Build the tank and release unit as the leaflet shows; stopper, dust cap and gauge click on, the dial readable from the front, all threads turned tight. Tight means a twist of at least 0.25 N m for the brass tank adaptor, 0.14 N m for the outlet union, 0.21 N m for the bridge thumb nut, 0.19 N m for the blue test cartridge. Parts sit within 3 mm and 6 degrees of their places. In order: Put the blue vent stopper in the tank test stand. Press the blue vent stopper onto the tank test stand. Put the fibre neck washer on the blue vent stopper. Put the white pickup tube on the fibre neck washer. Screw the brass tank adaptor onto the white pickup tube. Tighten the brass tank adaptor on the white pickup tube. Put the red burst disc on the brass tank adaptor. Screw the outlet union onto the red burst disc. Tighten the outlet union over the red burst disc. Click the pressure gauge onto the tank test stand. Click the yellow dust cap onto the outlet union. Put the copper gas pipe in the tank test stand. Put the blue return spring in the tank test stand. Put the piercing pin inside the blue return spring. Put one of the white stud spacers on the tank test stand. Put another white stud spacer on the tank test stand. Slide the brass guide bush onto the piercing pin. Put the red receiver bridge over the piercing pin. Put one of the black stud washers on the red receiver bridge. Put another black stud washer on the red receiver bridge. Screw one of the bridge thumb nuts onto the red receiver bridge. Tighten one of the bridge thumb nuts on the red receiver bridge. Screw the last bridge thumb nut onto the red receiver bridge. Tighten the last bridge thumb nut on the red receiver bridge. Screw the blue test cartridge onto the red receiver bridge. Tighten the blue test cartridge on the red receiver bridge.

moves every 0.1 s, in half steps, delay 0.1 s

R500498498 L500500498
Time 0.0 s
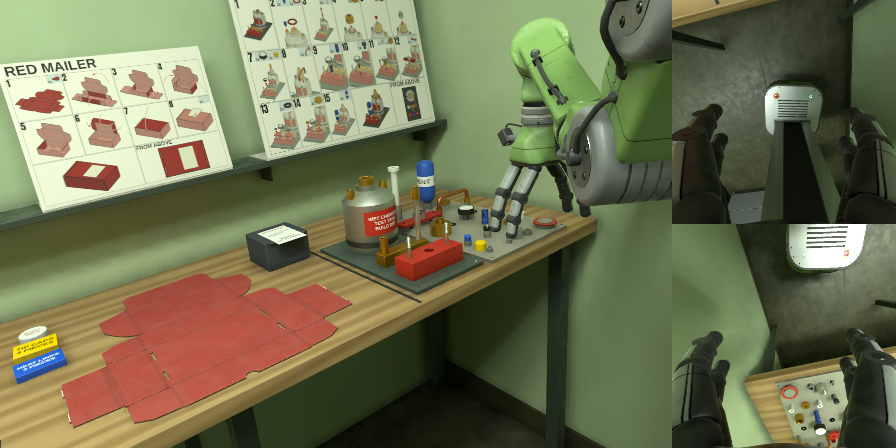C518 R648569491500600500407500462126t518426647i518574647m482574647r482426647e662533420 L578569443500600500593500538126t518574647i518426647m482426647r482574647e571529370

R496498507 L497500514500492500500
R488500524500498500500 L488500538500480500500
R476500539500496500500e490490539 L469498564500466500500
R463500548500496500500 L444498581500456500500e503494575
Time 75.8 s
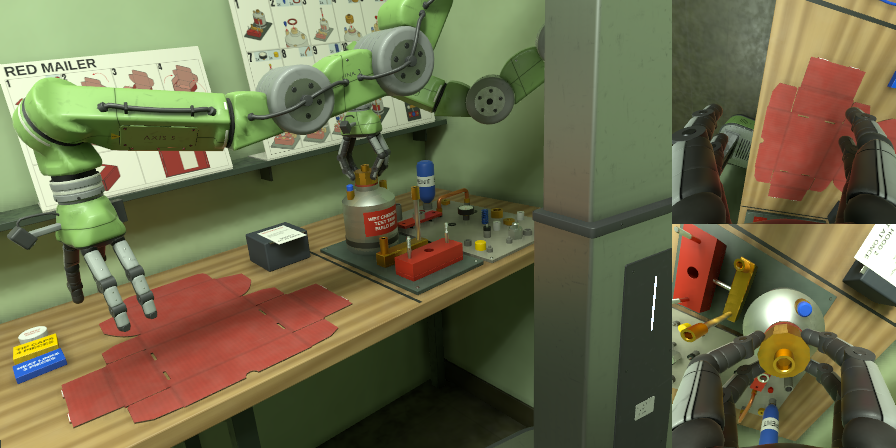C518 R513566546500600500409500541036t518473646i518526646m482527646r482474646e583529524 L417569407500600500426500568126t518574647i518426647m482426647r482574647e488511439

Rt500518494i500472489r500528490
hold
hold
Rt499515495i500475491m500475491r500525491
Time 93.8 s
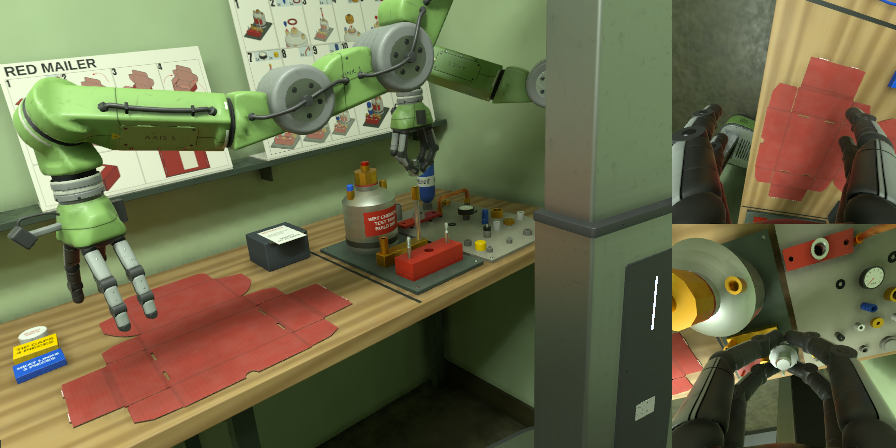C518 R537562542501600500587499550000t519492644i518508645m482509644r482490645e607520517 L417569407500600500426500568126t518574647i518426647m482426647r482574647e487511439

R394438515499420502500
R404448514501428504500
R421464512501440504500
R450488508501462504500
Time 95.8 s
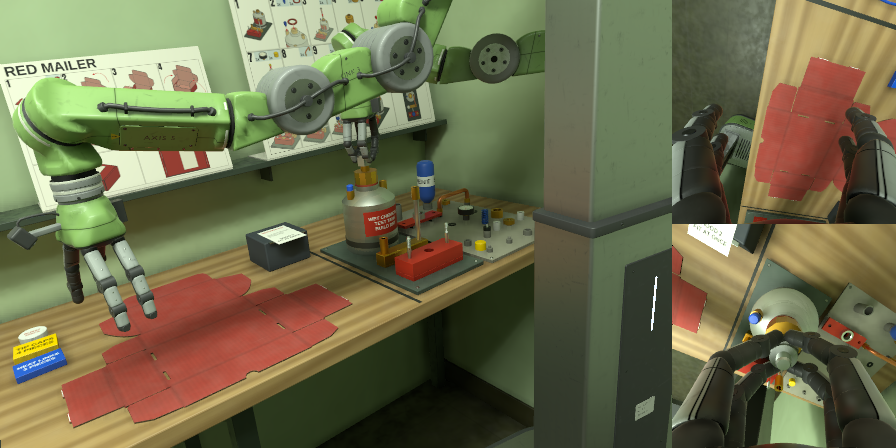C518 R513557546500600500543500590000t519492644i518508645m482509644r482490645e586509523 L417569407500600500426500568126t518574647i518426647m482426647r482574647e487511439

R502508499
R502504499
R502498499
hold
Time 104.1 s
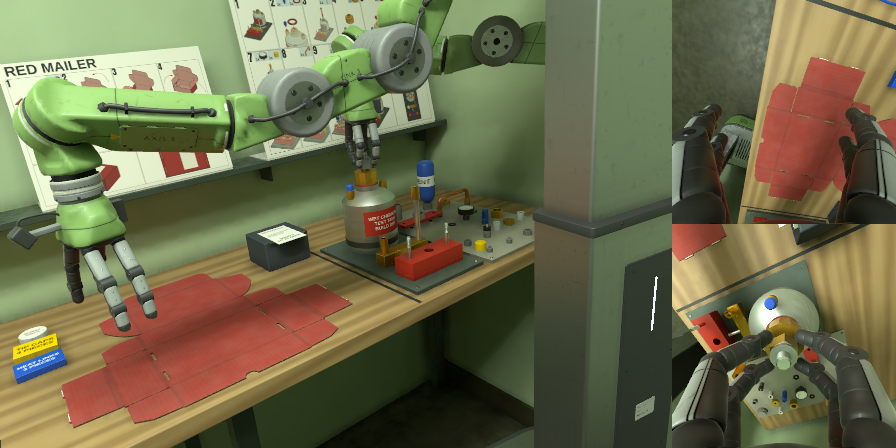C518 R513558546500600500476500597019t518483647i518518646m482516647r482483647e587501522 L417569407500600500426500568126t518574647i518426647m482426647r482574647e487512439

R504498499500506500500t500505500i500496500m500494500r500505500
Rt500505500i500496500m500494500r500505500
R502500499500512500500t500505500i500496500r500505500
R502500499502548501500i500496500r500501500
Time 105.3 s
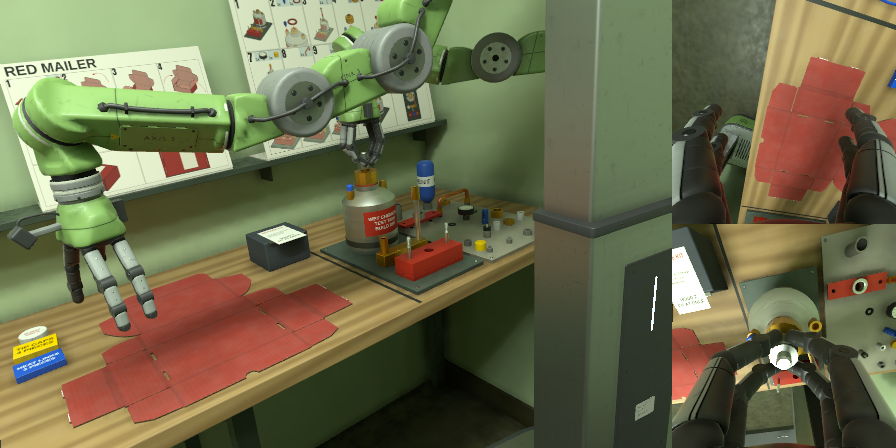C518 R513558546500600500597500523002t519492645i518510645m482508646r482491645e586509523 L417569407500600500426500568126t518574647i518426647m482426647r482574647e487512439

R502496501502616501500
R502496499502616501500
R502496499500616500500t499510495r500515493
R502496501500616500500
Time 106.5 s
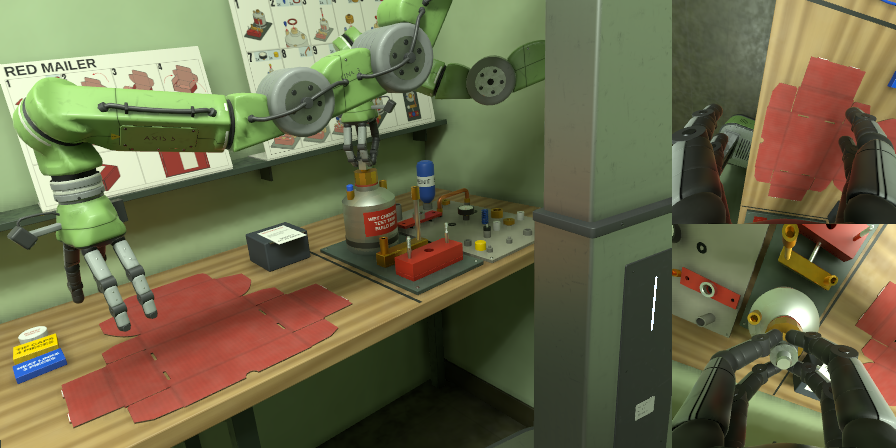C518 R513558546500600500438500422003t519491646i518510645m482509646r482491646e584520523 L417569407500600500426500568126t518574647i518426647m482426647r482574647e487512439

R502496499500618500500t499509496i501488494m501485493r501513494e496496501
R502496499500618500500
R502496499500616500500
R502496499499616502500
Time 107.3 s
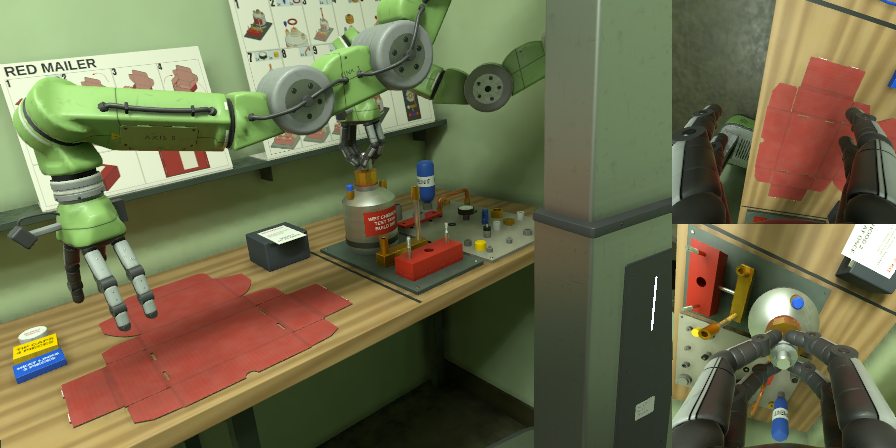C518 R513558546500600500427500569002t519491646i518509645m482508646r482491646e582523524 L417569407500600500426500568126t518574647i518426647m482426647r482574647e487512439

R502496499500610500500i501488495m501485493r501513494
R502496499500572500500t498509496i501488495m501485493r501513494
Ri501488495m501485493r501513494
Ri501488494m501485493r501513494
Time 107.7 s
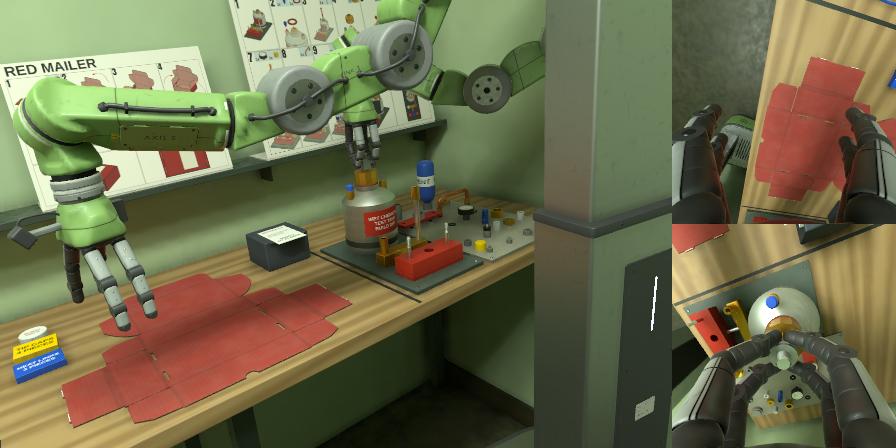C518 R513559546501600500472500596002t519491646i518509645m482508646r482491646e582524524 L417569407500600500426500568126t518574647i518426647m482426647r482574647e487512439

Ri501488494m501485493r501513494
Rt499507497i501491496m501489495r501510496
Rt500502499i500497499m500496499r500503499
R502496499499496502500t500499500i500501500m500501500r500499500
R502498499499494502500t500499500i500501500m500501500r500499500
R502498499500492500500t500498500i500502500m500502500r500499500
Rt499498500i500502500m500503500r500498500
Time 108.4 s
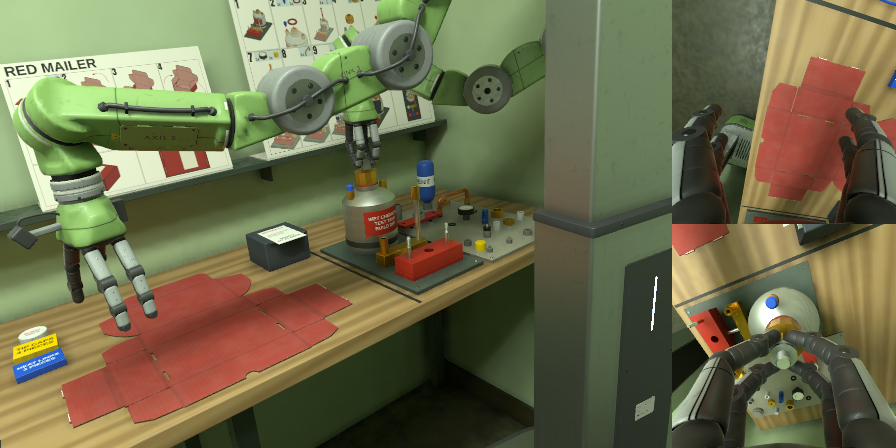C518 R513558546500600500470500595006t519489646i518511646m482510647r482489646e582524524 L417569407500600500426500568126t518574647i518426647m482426647r482574647e487512439

R502498499502486501500t499494500i500506500m500508500r500494500
R502498499502450501500t499490500i500511500m500512499r500490500
R503498497500410500500t500489500i500509501r500489500
R503498497500388500500t500495500i500504501m500505500r500493500
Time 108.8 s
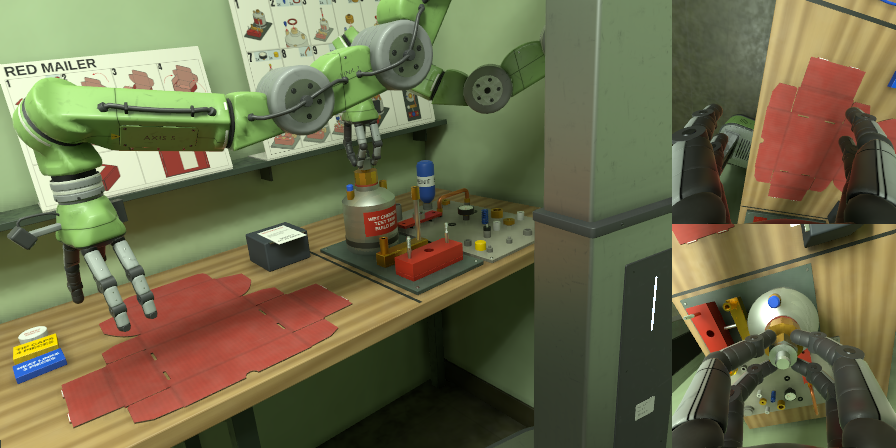C518 R513558546500600500448500585022t518481646i518519646m482519646r482482646e582523524 L417569407500600500426500568126t518574647i518426647m482426647r482574647e487512439

R504500499500384500500t500500501m500501500r500499500
R504500499500384500500t500502500
R504500499500384500500m500499500
R502498499500382500500
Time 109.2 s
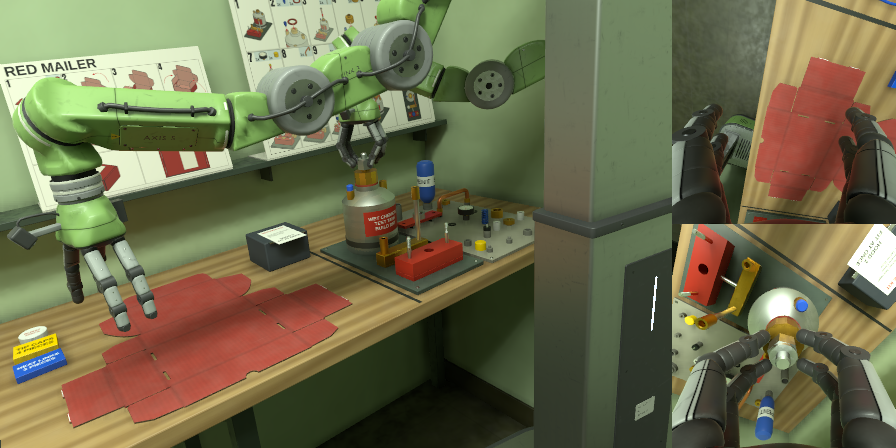C518 R513558546500600500402500520026t518479647i518521647m482522646r482478646e583521523 L417569407500600500426500568126t518574647i518426647m482426647r482574647e488512439

R502498499500384500500
R502498499500384500500
R504498499500384500500
R504498499500384500500
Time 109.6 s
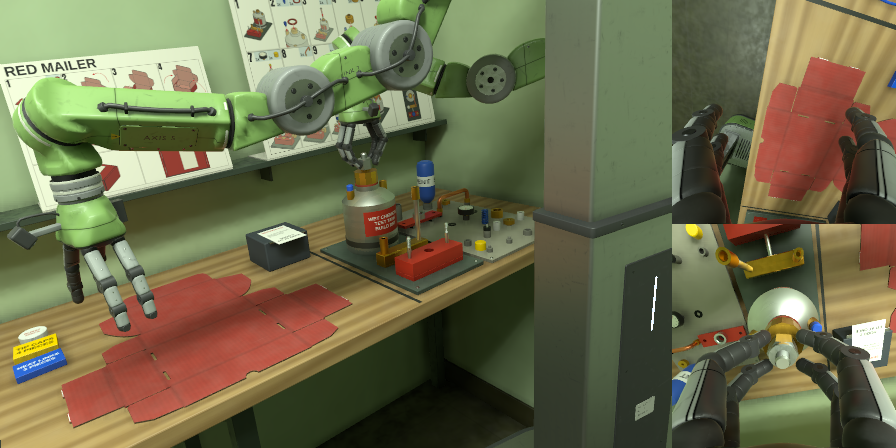C518 R513558546500600500419500441026t518479646i518521647m482521646r482479646e584517523 L417569407500600500426500568126t518574647i518426647m482426647r482574647e487512439

R504498499500384500500
R502498499500384500500
R502498499500384500500
R502498499500384500500
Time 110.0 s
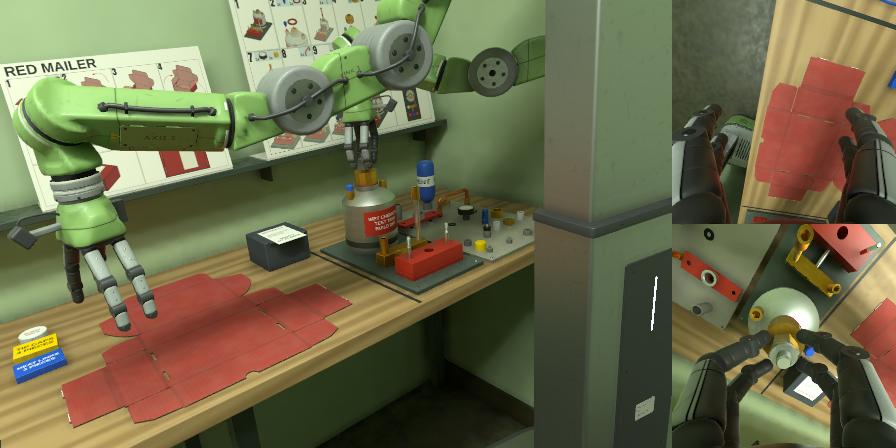C518 R513558546500600500488500401026t518479646i518521647m482521646r482479646e585514523 L417569407500600500426500568126t518574647i518426647m482426647r482574647e487512439

R504498499502384501500
R502498499499382502500
R504498499500382500500
R502498499500384500500
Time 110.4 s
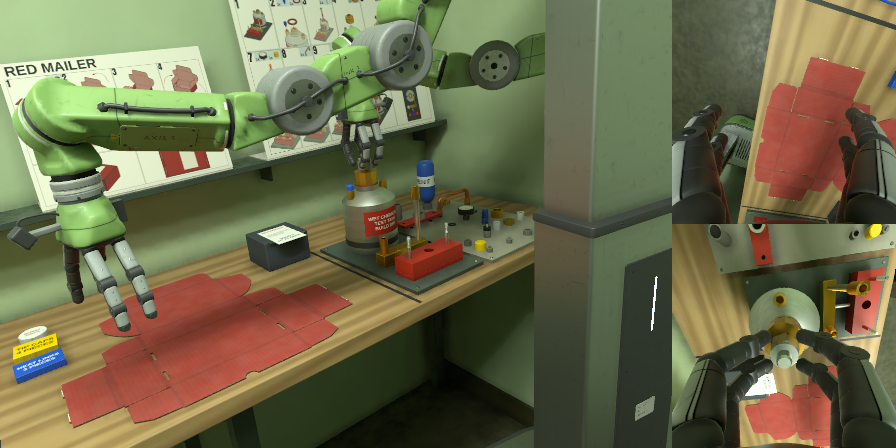C518 R513558546500600500565500424026t518479646i518521647m482521646r482479646e586511523 L417569407500600500426500568126t518574647i518426647m482426647r482574647e487512439

R502498499500384500500
R502498499499384502500
R504498499499384502500
R504498499500384500500
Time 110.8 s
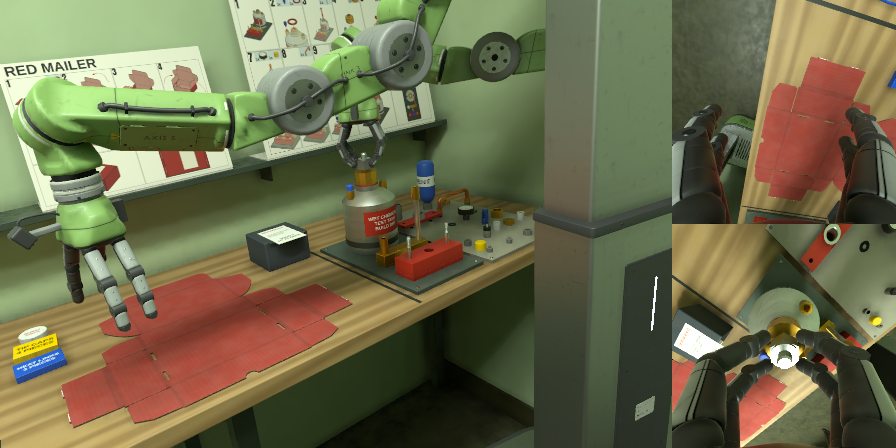C518 R513558546500600500600500497026t518479646i518521647m482521646r482479646e586507523 L417569407500600500426500568126t518574647i518426647m482426647r482574647e487512439

R504498499502384501500
R502498499500384500500e501466498 Le496500499
R502500499500384500500
R502498499499384502500e498488499
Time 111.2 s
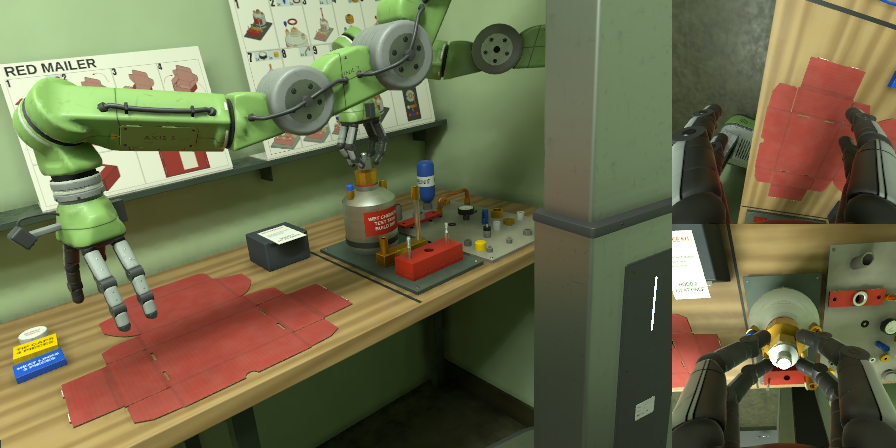C518 R513558546501600500570500571026t518479646i518521647m482521646r482479646e587501522 L417569407500600500426500568126t518574647i518426647m482426647r482574647e487512439

R504500499499384502500
R502496499500384500500e498502499
R502496499500390500500e494502500 Le496492499
R502500499500428500500
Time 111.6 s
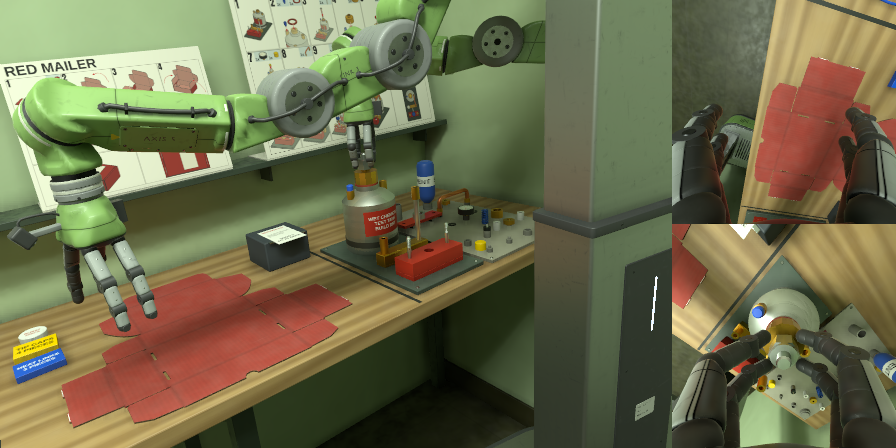C518 R513558546500600500496500600026t518479646i518521647m482521646r482479646e587502522 L417569407500600500426500568126t518574647i518426647m482426647r482574647e487512439

hold
R504500499
hold
Rt500502500i500497500m500498500r500502500
R502498499500502500500t500504500i500495500m500496500r500504500
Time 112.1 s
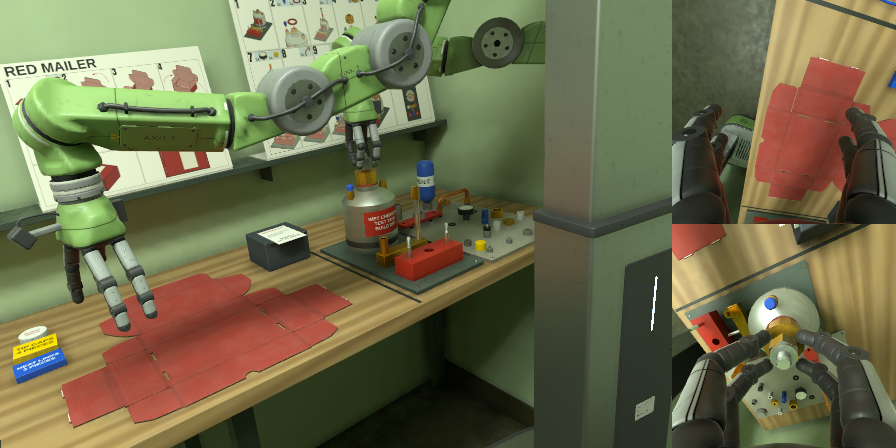C518 R513558546500600500474500597026t518479646i518521647m482521646r482479646e587502522 L417569407500600500426500568126t518574647i518426647m482426647r482574647e487512439

R502498499500504500500t500504500i500495500
R502498499500504500500t500504500i500495500m500496500r500504500
R502498499500504500500t500504500i500495500m500496500r500504500
R504498499500506500500t500504500i500495500r500504500
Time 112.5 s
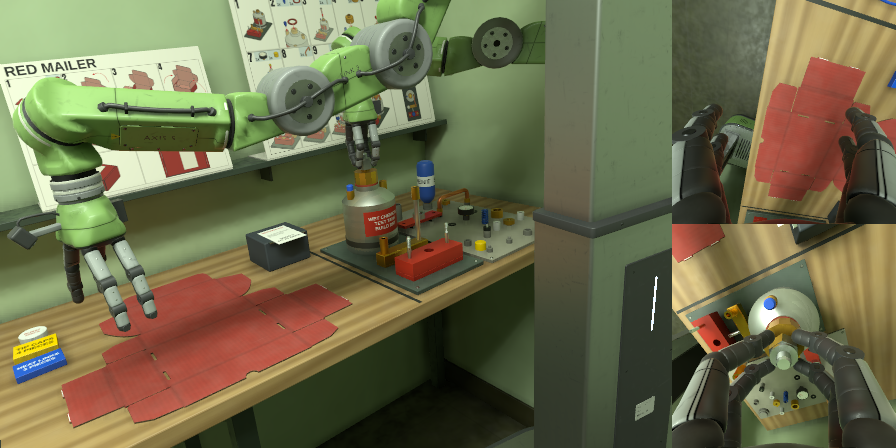C518 R513558546500600500477500597015t518484646i518515647m482517646r482483646e587502522 L417569407500600500426500568126t518574647i518426647m482426647r482574647e487512439

R504498499500514500500t500504500i500495500m500496500r500504500
R502500499500548500500t500504500i500497500m500496500r500505500
R502500499500588500500t500501500r500505500
R502500499500612500500t500502499i500496498m500498499r500503499
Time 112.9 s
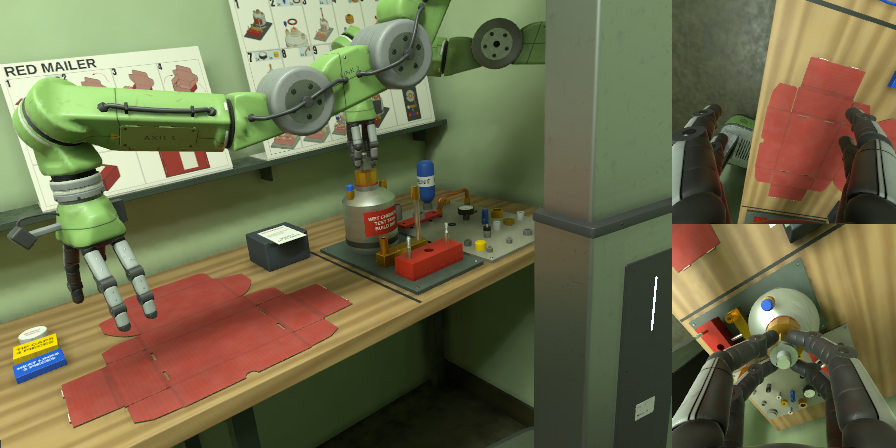C518 R513558546500600500500500600007t518488647i518511647m482513646r482487647e587503522 L417569407500600500426500568126t518574647i518426647m482426647r482574647e487512439

R502500499502616501500t500506497i500488495m500490496r500510496
R502500499502616501500t500512495i500481491m500483492r500516492
R502498499500616500500t500512494i500480490m500481491r500519491
R502498499499618502500t500511495
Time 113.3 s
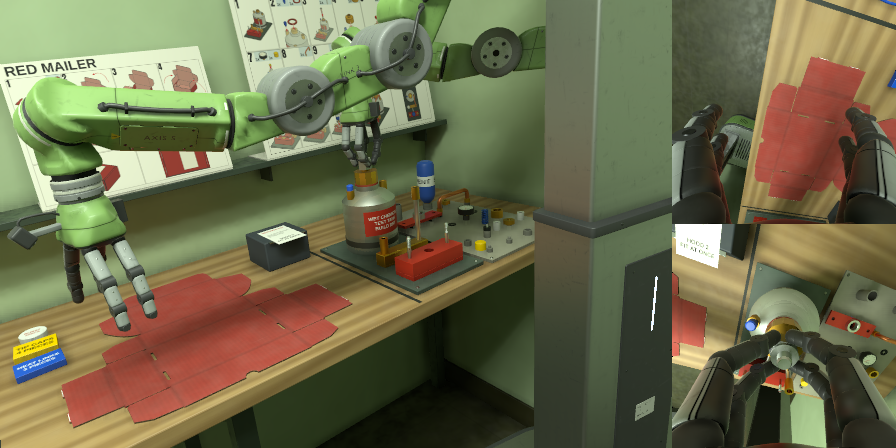C518 R513559546500600500573500569001t519491645i518508646m482511645r482489646e586508523 L417569407500600500426500568126t518574647i518426647m482426647r482574647e487512439

R502498499500618500500
R502496499500616500500
R502496499500616500500
R502496499502616501500
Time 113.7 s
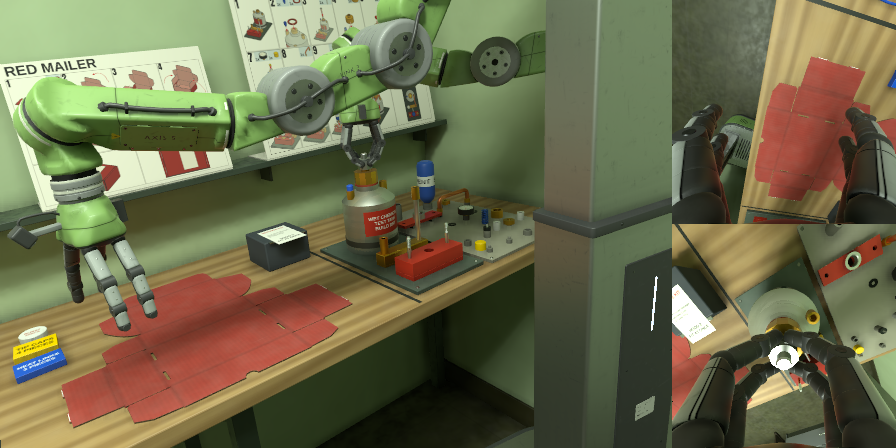C518 R513559546500600500600500493000t519492645i518508646m482510645r482490645e586512523 L417569407500600500426500568126t518574647i518426647m482426647r482574647e487512439

R502496499500618500500
R502496499500618500500
R501496498500616500500
R501496498500616500500
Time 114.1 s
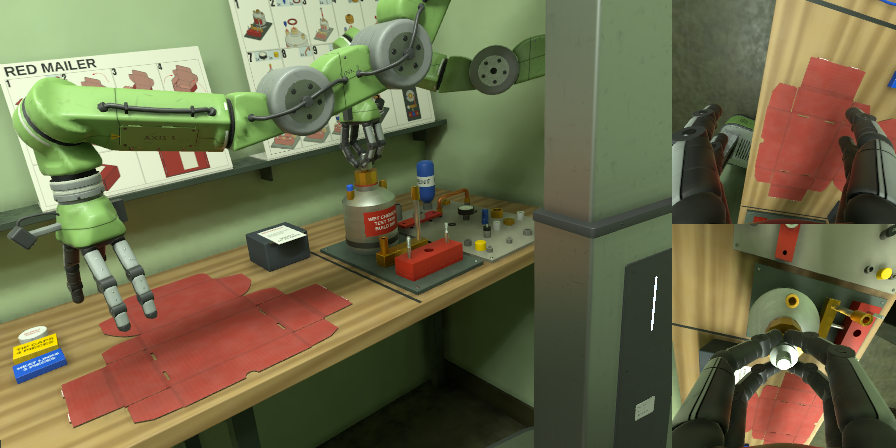C518 R513559546500600500562500421000t519492645i518508646m482510645r482490645e585516523 L417569407500600500426500568126t518574647i518426647m482426647r482574647e487512439

R502496499500616500500
R502496501500616500500
R502498501500616500500
R502496501500618500500
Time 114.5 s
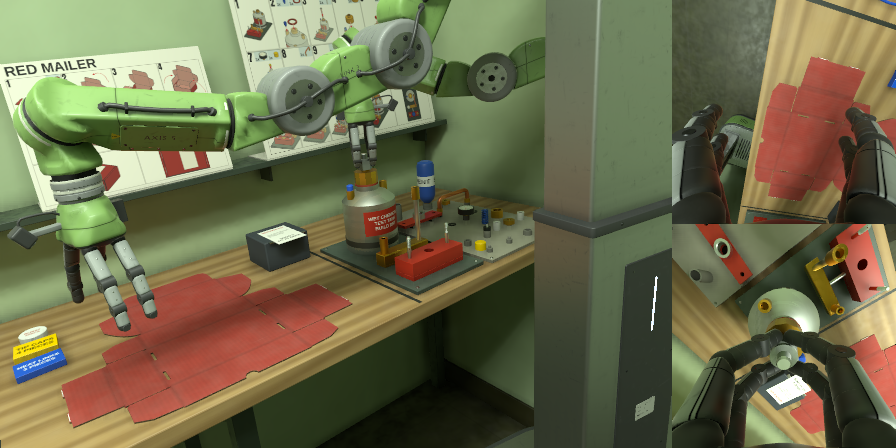C518 R513559546500600500485500401000t519492645i518508646m482510645r482490645e584519523 L417569407500600500426500568126t518574647i518426647m482426647r482574647e487512439

R502496501500618500500e492506500
R502498501500616500500e494500498
R502496501502616501500e497496497
R502496501502616501500
